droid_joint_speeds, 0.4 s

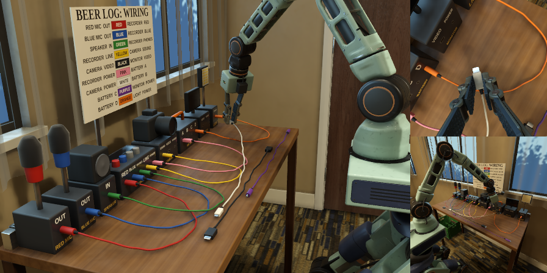R joints 18 27 -12 104 -2 30 19, 520 -293 95, 23 -25 -94, -72 -69 1, 16. Torso joints 280. Base. Camera 87 1077 480, 35 -89 -30, -93 -35 -3

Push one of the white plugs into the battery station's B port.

[0.34, 0.06, 0.62, -0.08, 0.11, -0.01, -1.05, 1.00, 0.000, 0.000, 0.000, 0.000]
